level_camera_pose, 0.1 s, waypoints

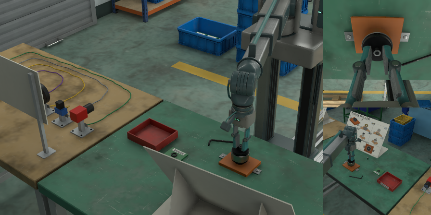R 214 994 1346, 0 100 0, -79 0 61, 19. Base. Camera 1077, -2 53 85, 100 4 0
R554748587500600500421500561019 B500500500

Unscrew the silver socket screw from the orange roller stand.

R554749587500600500429500570019
